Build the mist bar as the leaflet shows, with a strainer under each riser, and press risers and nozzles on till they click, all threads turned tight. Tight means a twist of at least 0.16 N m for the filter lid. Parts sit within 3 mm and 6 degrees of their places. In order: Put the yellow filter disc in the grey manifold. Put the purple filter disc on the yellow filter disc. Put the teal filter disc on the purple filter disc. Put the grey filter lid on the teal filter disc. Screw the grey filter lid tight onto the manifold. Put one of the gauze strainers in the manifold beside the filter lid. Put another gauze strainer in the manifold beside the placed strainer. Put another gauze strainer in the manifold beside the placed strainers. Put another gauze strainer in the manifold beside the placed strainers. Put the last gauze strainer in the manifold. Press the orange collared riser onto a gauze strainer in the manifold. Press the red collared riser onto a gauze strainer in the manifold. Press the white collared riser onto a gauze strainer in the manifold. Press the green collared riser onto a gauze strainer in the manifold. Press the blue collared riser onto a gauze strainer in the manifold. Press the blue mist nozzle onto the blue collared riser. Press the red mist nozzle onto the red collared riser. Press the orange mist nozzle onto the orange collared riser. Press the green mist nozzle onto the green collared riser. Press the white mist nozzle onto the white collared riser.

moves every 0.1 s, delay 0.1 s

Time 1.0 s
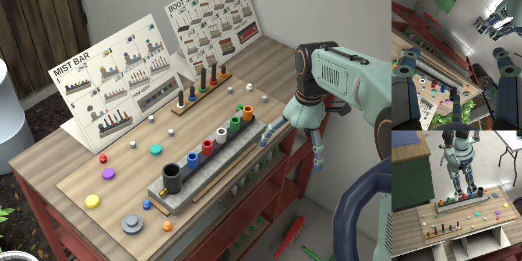C546 R563698430500600501447500415142t500418647i571541647m429541647e577605349

hold
B501499499
B504495498
B508490496
B512485494
B515481493
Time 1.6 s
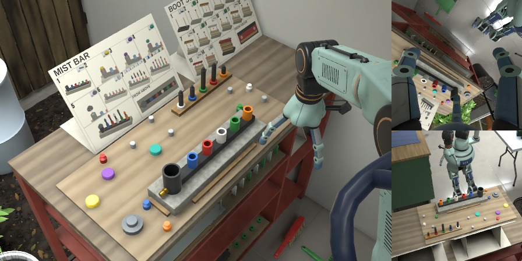C546 R563698433500600501447501415142t500418647i571541647m429541647e577605354

B518477491
B521474489
B524470488
B527467487
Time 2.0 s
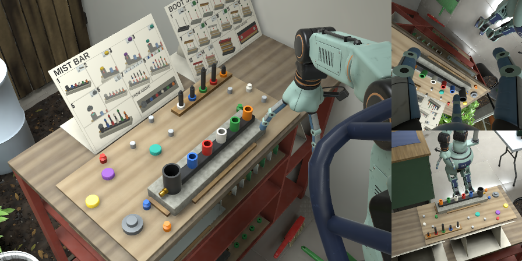C546 R565698447500600501444500417142t500418647i571541647m429541647e576605368

B528465486
B529463485
B530462485
B530462484
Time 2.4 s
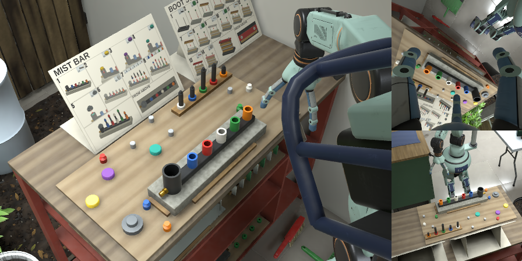C546 R568698467500600501441500420142t500418647i571541647m429541647e576605389

B530462485
B529463485
B528465486
B526467486
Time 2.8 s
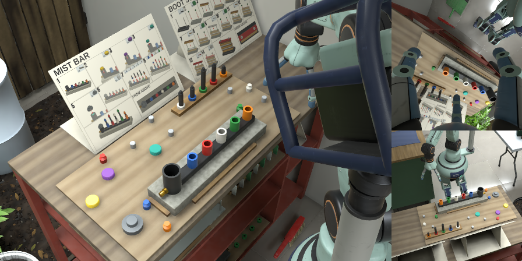C546 R572698489500600501437500422142t500418647i571541647m429541647e577605410

B524469488
B522473489
B519477490
B516480492
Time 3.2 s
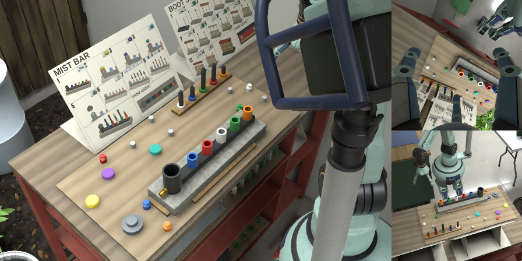C546 R576698506500600500434500425142t500418647i571541647m429541647e578605425

B513484494
B509490496
B505494497
hold
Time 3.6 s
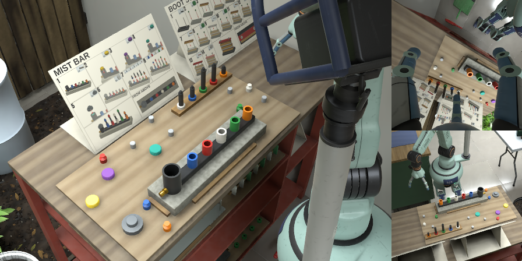C546 R578698514500600500433500426142t500418647i571541647m429541647e578605432

hold
hold
hold
hold
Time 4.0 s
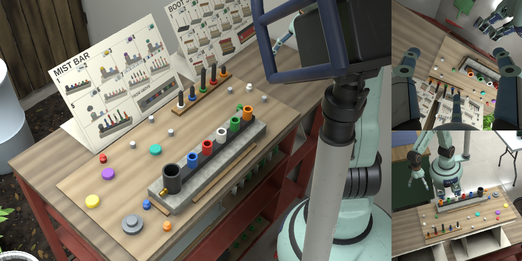C546 R579698514500600501433500426142t500418647i571541647m429541647e578605432

hold
hold
R488499493500501500500t500511500i491495500m509495500
R475499486500502500500t500512500i490494500m510494500
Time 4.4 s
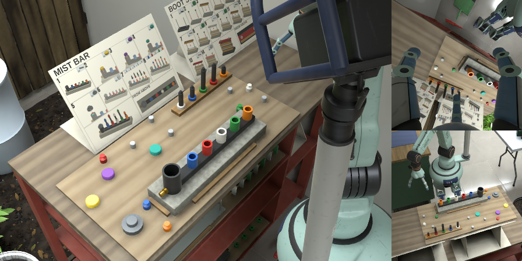C546 R577698513500600501432500426142t500421647i569540647m431540647e578605431

R463504480500504500500t500511500i491495500m509495500
R457510477500504500500t500507499i491495499m509495499
R454514475500504500500t500506500i491495500m509495500
R453515474500505500500t500505500i491495500m509495500
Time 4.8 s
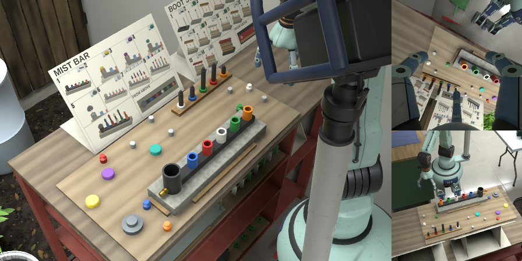C546 R559702503501600501428501430113t500434647i555532647m445532647e575603425

R453516474499505501500t500506500i490494500m510494500
R454516475499504501500t500507500i490494500m510494500
R454516476500504501500t500508500i490494500m510494500
R453516475500504501500t500508500i490494500m510494500
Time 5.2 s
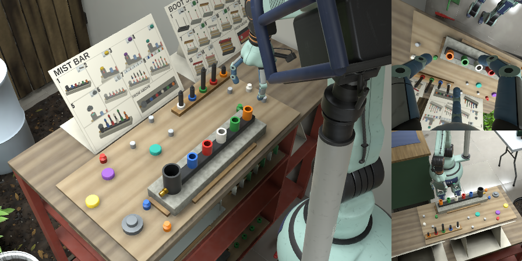C546 R539708492501600501424501435091t500442647i544525647m456525647e572603424

R453516475500505501500t500508500i490494500m510494500
R453517475499505501500t500508500i489494500m511494500
R453517475499504501500t500508500i495497500m505497500
R453517475500504501500t500511500i495498500m505498500
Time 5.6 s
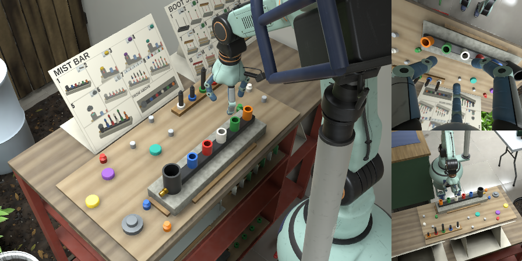C546 R519716481501600501420501441067t500452647i533519647m467519647e566605426

R453516476500505501500t500512500
R454516476499505501500t500503499i493496498m507496498
R453517475499504501500t500513496i481488493m519488493
R453517475500504501500t500506499i494496498m506496498
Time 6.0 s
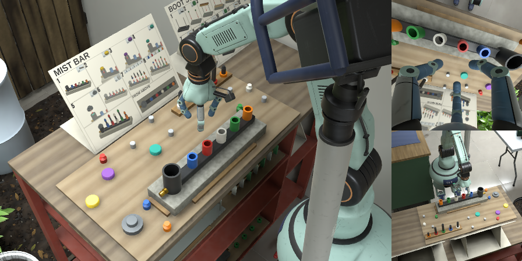C546 R499722470501600500416501446048t500462646i525515645m475515645e556609429

R453517475500505501500t500515497i488493496m512493496
R453517476500505501500t500497502i511507504m489507504
R453517476500504501500
R454517476499504501500t500492502i512507503m488507503
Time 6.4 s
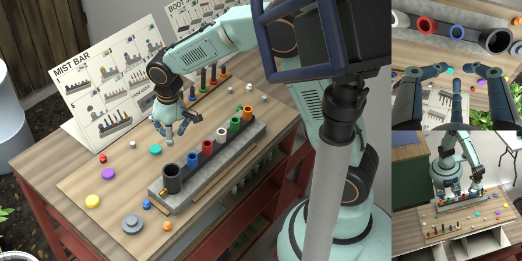C546 R478730459501600501412501452045t500468646i525515646m475515646e542616429

R454517475499505501500
R453517475500505501500
R452517476500504501500
R453517476500504501500
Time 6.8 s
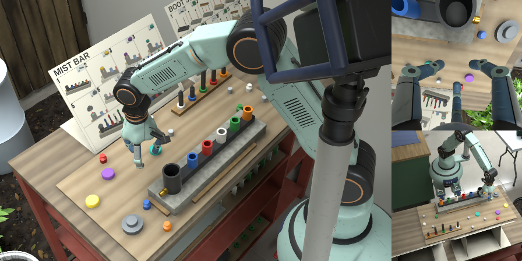C546 R459737448501600500409501458055t500464646i531518646m469518646e527625428

R453518475500505501500
R453518475500505501500
R453519476500504501500
R455520477500504501500
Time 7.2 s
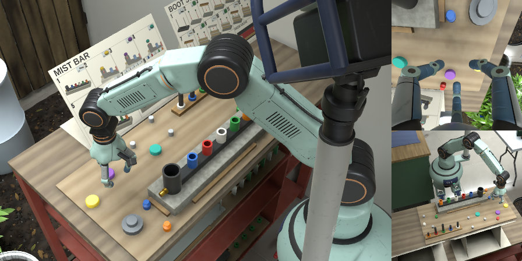C546 R438744437501600501406501465055t500464646i531518646m469518646e513640424

R464521482499504501500
R474519487499503501500
R486512493
R495504498
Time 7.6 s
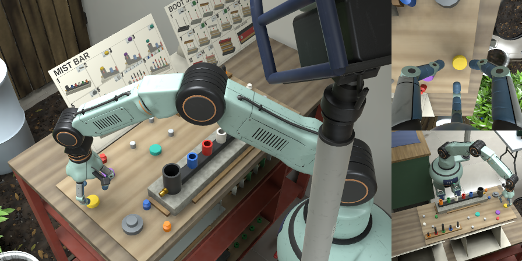C546 R427752431501600500405501469055t500464646i531518646m469518646e504652421

hold
hold
R500514500
R499527499
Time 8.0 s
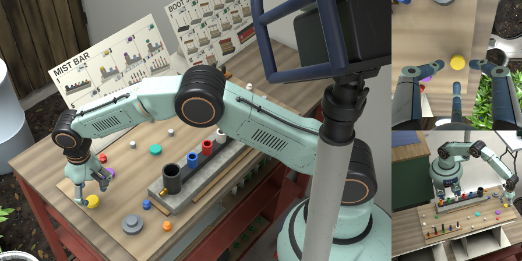C546 R427754431500600500405500469055t500464646i531518646m469518646e504653421

R499526500t500503499i495497499m505497499
R499517500t500503500i497498500m503498500
R500508500t500503500i496497499m504497499
Rt500501501i500500501m500500501
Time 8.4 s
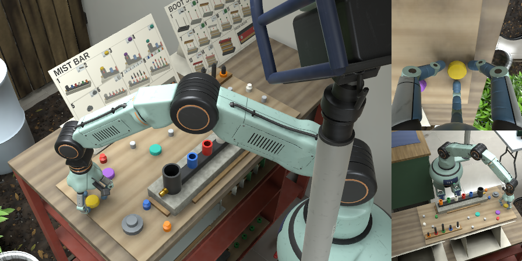C546 R426762431500600500405500469048t500467646i528516646m472516646e502658421

Rt500502499i496498499m504498499
Rt500504501i497498501m503498501
Rt500504500i496498500m504498500
Rt500504501i497498501m503498501
Rt500505500i496498500m504498500
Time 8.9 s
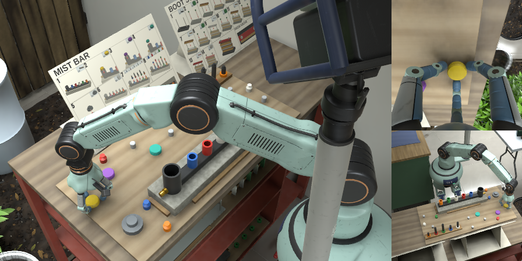C546 R426762431500600500405500469040t500471647i524514646m476514646e502658421

Rt500503500i499499500m501499500
Rt500504498i495497498m505497498
Rt500507497i490494496m509494496
Rt500510496i487492494m513493494
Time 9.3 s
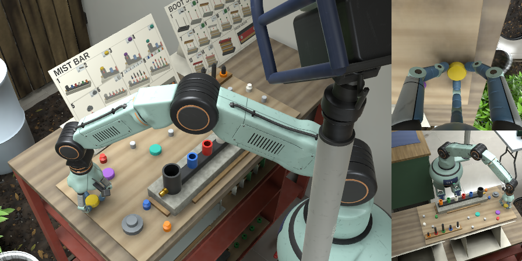C546 R426762431500600500405500469035t500474646i522513646m478512646e502657421

Rt500509497i488493495
hold
hold
R504487501m511494496
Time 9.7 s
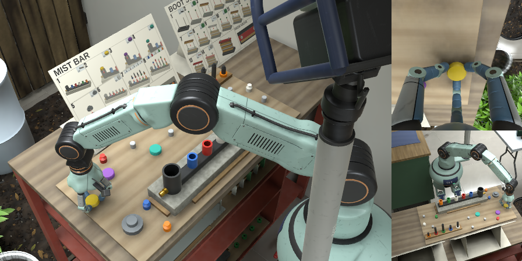C546 R426762431500600500405500469034t500475646i521512646m479512646e502658421

R510473501
R522465502
R533464504
R541463505
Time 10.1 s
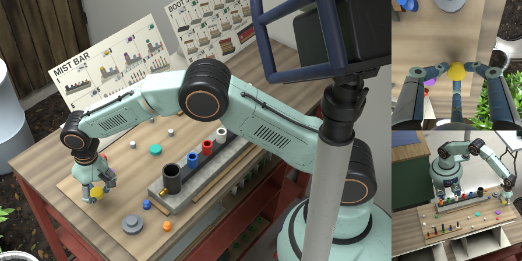C546 R435749432499600500405499469034t500475646i521512646m479512646e510643421

R543466505
R545469505
R547471506
R549473506
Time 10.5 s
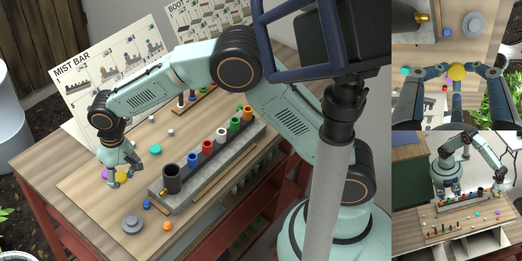C546 R454735434499600500405499469034t500475646i521512646m479512646e526624422

R550475505
R550478506
R550482506
R542493505
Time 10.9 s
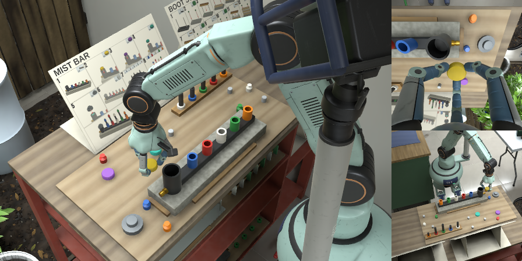C546 R476725437499600500405499469034t500475646i521512646m479512646e545612421

R532502503
R517504502
hold
hold
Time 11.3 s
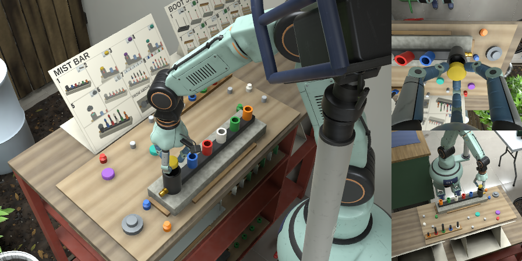C546 R484726438500600500405500469034t500475646i521512646m479512646e550609420

hold
R500506499
R499512499
R499513500
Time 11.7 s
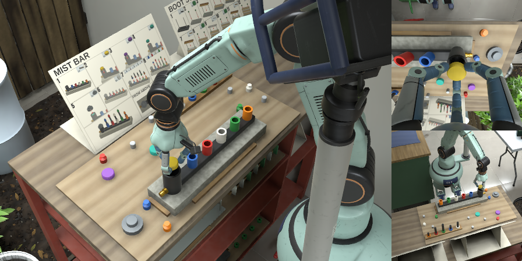C546 R484729437500600500405500469034t500475646i521512646m479512646e549610421

R499511500
R500509500
R500507500
hold
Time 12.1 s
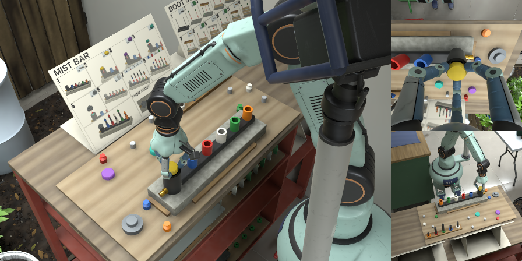C546 R484732437500600500405500469034t500475646i521512646m479512646e546611421

R500502500
hold
hold
R500500500
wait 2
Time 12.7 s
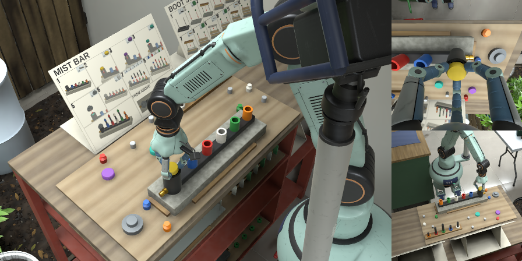C546 R484732437500600500405500469034t500475646i521512646m479512646e546611421

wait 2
Rt500505499i494496498m506496498
Rt500501500i499500500m501500500
Rt500498500i502501500m498501500
Rt500496500i503502500m497502500
Ri503502500m496502500
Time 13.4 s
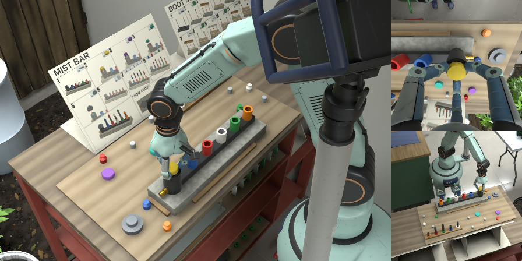C546 R484732437500600500405500469037t500473647i523513646m477513646e546611421

Rt500497500i503502500
hold
Ri502501500m499501500
R498496501t500496500i505503500m495503500
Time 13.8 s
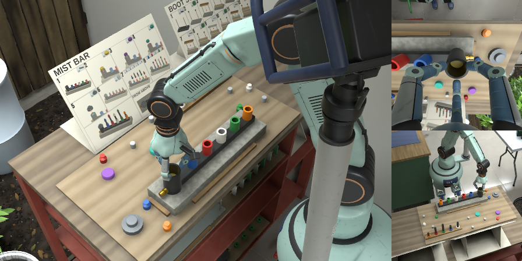C546 R484732437500600500405500469044t500469647i526515646m474515646e546611421

R494487502t500496500
R485484505
R471492510t500498500
R459502515
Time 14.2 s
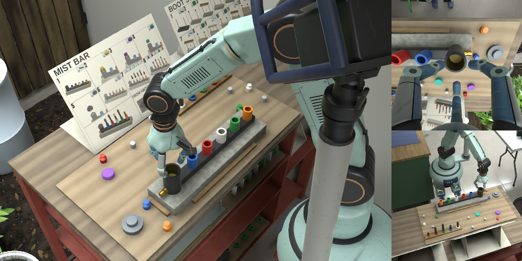C546 R479728439500600500405500469054t500465647i530517646m470517646e544612422

R455509517
R457513516
R458517516
R458520516
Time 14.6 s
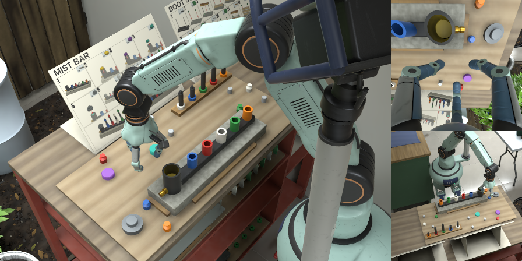C546 R461732446501600499405500469055t500464647i530518646m469517646e529624427

R459522515501501501500
R461524515
R463527514
R468529512
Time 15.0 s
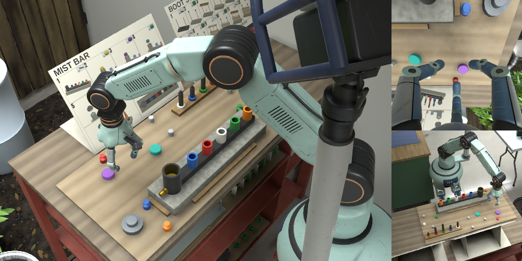C546 R443741452501600500405501469055t500464647i530518646m469518646e515640431

R477527509
R486520506
R494510503
hold
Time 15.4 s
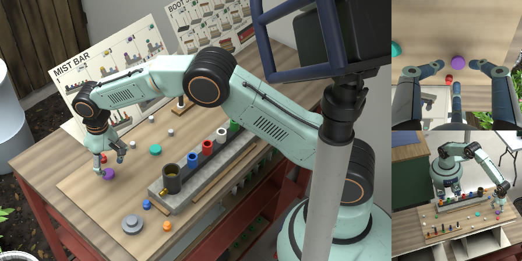C546 R435751456501600500405501469055t500464647i530518646m469518646e509650433

R500500500
hold
R500507500
R499520499
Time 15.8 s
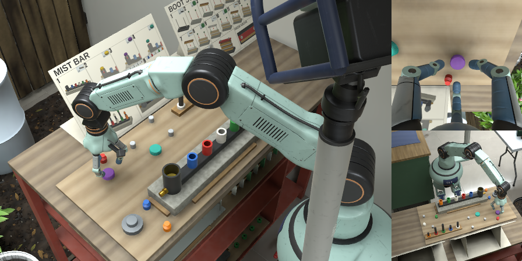C546 R434752456500600500405500469055t500464647i530518646m469518646e509650433

R499527499t500502500i498499500m502499500
R499523500t500506499i494496499m506496499
R500513500t500502500i498499500m502499500
R501506500t500505499i494497499m506497499
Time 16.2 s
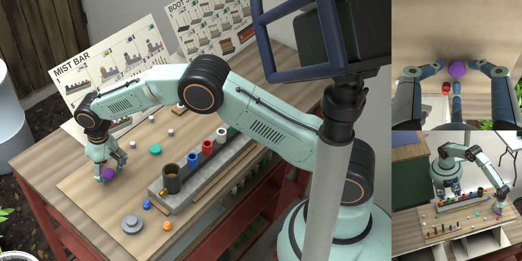C546 R434761456500600500405500469048t500468646i527516646m472516646e506656433

Rt500499501i501501501m499501501
Rt500499500
Rt500504501i497498501m503498501
Rt500505500
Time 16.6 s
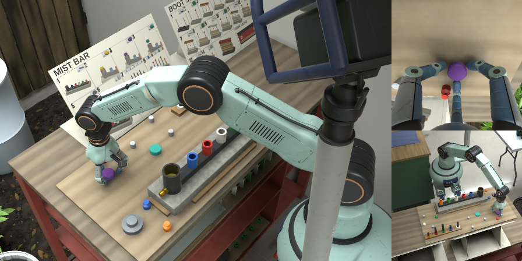C546 R434762456500600500405500469046t500469647i527516647m473516647e506656433

Rt500505500i495497500m505497500
Ri498499499m502499499
Rt500505498i494497497m506497497
Rt500509497i490494496m511494496
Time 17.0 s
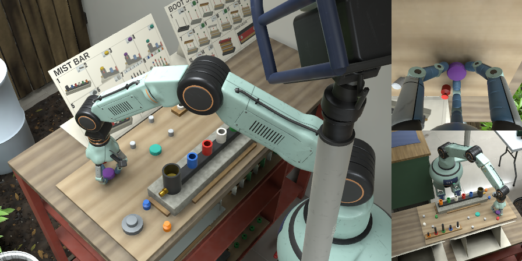C546 R434762456500600500405500469036t500474647i522513646m477513646e506656433

Rt500510496i487493495m513493495
hold
hold
hold
